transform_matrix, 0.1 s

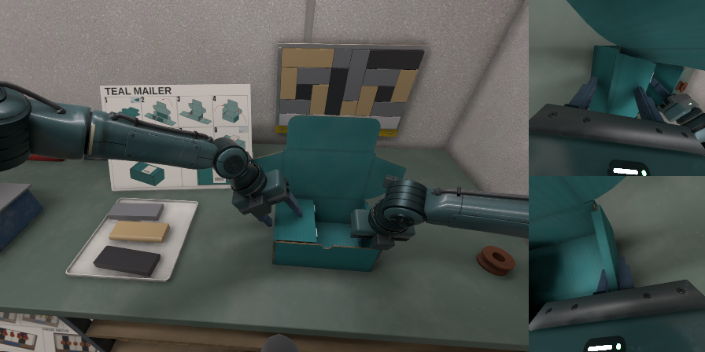R 492 -212 895, 36 -1 -93, -4 -100 0, 9. L 504 -16 949, 13 -51 -85, -3 -86 51, 67. Base. Camera 113 5 1384, 78 4 -63, 5 -100 0
right matrix: 0.933 -0.036 0.358 0.492 -0.033 -0.999 -0.015 -0.212 0.358 0.002 -0.934 0.895; gripper: 0.009
left matrix: 0.991 -0.033 0.127 0.504 0.038 -0.857 -0.515 -0.016 0.126 0.515 -0.848 0.949; gripper: 0.067
base: 0.000 0.000 0.000

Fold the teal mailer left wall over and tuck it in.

right matrix: 0.933 -0.037 0.357 0.492 -0.036 -0.999 -0.011 -0.212 0.358 -0.002 -0.934 0.887; gripper: 0.000
left matrix: 0.982 -0.032 0.184 0.506 0.037 -0.932 -0.361 -0.019 0.183 0.362 -0.914 0.932; gripper: 0.064
